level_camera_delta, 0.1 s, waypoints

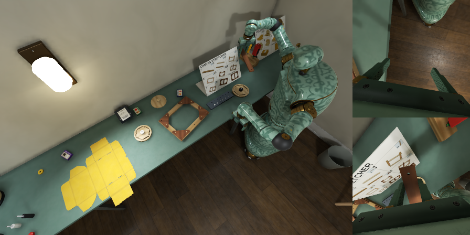R 479 908 1151, 0 100 1, 99 0 11, 35. L 368 1102 575, 1 100 1, 53 0 -85, 108. Base. Camera 1999, -8 86 51, 100 9 0

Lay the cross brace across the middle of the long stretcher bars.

R495511425499443499491 L500501501500499500500 B500500500
